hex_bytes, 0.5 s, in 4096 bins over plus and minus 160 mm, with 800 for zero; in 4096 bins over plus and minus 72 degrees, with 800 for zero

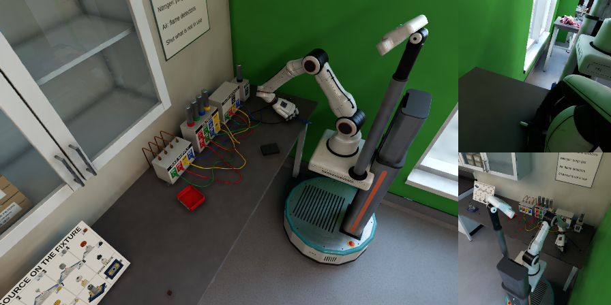R 321 1212 1429, 22 92 33, 84 -1 -53, 0, tips 24 53 152, 26 81 155, 9 64 89, -15 61 80, -31 59 72. Base. Camera 2049, -5 73 68, 100 7 0

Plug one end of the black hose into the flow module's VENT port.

8056F0803800800800FFF800800800800800800800800800800800800800800800800800800
